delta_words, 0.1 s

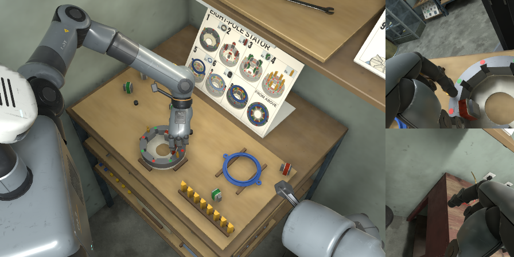R 252 706 240, 0 100 0, 95 0 31, 71, tips 17 -13 122, 29 105 124, 6 44 75, -13 40 67. L -58 1111 727, 1 100 2, 5 -2 100, 17, tips 16 -23 124, 25 -68 125, 6 -44 67, -13 -41 60. Base. Camera 1200, 0 82 57, 100 1 0

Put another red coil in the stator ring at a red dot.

R right 1t500500500i500500500m500500500r500500500 L right 13 up 2 away 10 tipaway 1 open 1t501501500i501498500m500500506r500501505 B500500500
